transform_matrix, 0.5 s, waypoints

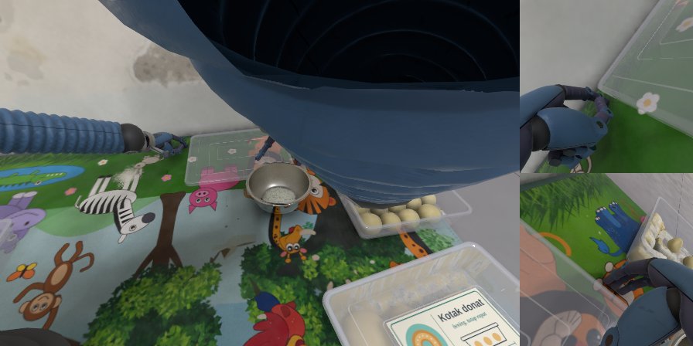R 851 -463 32, 10 16 -98, 0 -99 -16, 116, tips 15 -27 139, 23 111 143, 6 113 142, -11 112 138. L 946 -90 1, 19 -6 -98, -92 33 -20, 0, tips 35 -90 107, 29 -119 142, 5 -30 68, -8 -28 62. Camera 186 -344 572, 74 -6 -67, -12 -99 -5
right matrix: 0.995 0.001 0.104 0.851 -0.016 -0.987 0.163 -0.463 0.103 -0.163 -0.981 0.032; gripper: 0.116; thumb: 0.015 -0.027 0.139; index: 0.023 0.111 0.143; middle: 0.006 0.113 0.142; ring: -0.011 0.112 0.138
left matrix: -0.339 -0.922 0.188 0.946 -0.941 0.333 -0.065 -0.090 -0.003 -0.199 -0.980 0.001; gripper: 0.000; thumb: 0.035 -0.090 0.107; index: 0.029 -0.119 0.142; middle: 0.005 -0.030 0.068; ring: -0.008 -0.028 0.062

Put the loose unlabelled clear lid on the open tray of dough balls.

right matrix: 0.994 0.002 0.106 0.850 -0.016 -0.984 0.175 -0.453 0.105 -0.176 -0.979 0.033; index: 0.023 0.110 0.143; middle: 0.006 0.110 0.143; ring: -0.011 0.111 0.138
left matrix: -0.340 -0.922 0.184 0.946 -0.940 0.334 -0.061 -0.100 -0.005 -0.194 -0.981 0.003; index: 0.031 -0.120 0.141; ring: -0.008 -0.028 0.061
